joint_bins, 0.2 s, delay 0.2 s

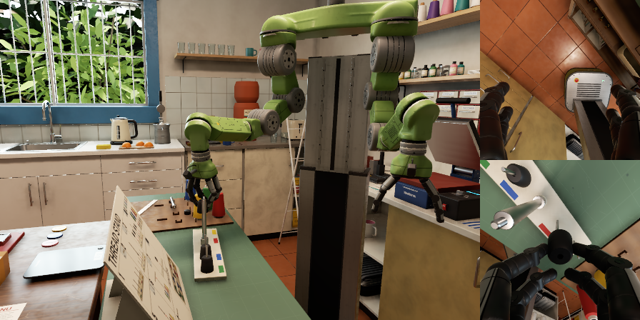R joints 17 -28 78 46 130 130 -156, 408 -308 150, -15 -1 -99, 2 -100 1, 27, tips 19 -21 146, 18 22 147, -18 13 144, -18 -12 144. L joints 18 -39 64 90 64 -152 136, 358 288 207, 0 0 -100, 0 -100 0, 126, tips 18 74 147, 18 -74 147, -18 -74 147, -18 74 147. Torso joints 848. Base. Camera 1263 288 484, -86 -47 -18, -48 88 1

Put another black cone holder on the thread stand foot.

128 127 128 128 128 127 128 22 128 127 129 128 130 129 128 131 129 128 126 130 128 128 128 128 128 128 128 255 128 128 128 128 128 128 128 128 128 128 128 128 128 128 128 128
